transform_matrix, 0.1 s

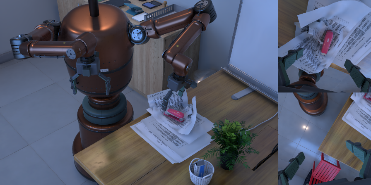R 568 55 283, 0 0 -100, 0 100 0, 138. L 395 433 107, -12 -15 -98, 82 -57 -1, 138. Camera 1918 377 1296, -80 -6 -59, -6 100 -2
right matrix: -1.000 0.002 -0.002 0.568 0.002 1.000 0.000 0.055 0.002 0.000 -1.000 0.283; gripper: 0.138
left matrix: 0.560 0.820 -0.121 0.395 0.806 -0.572 -0.150 0.433 -0.192 -0.014 -0.981 0.107; gripper: 0.138

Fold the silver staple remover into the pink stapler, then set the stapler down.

right matrix: -0.994 0.098 -0.049 0.548 0.096 0.994 0.054 0.079 0.054 0.049 -0.997 0.269; gripper: 0.098
left matrix: 0.559 0.820 -0.125 0.393 0.807 -0.572 -0.146 0.430 -0.192 -0.020 -0.981 0.093; gripper: 0.098
